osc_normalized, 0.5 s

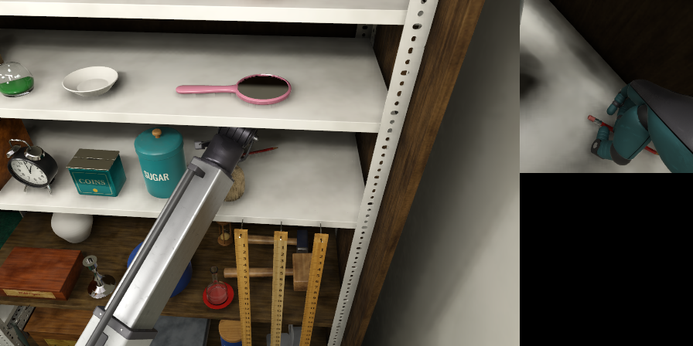R 365 -715 464, 11 -7 -99, 86 -50 13, 8, tips 18 28 104, 18 66 105, 6 36 87, -9 31 78, -19 32 71. Camera -321 -241 1129, 57 -49 -66, -65 -76 0

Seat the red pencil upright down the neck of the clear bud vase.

[-0.002, 0.007, -0.064, 0.013, 0.027, 0.002, 0.83, 0.000, 0.000, 0.000, 0.000, 0.000, 0.000, 0.000, 0.000, 0.000, 0.000, 0.000, 0.000, 0.000, 0.000, 0.000]
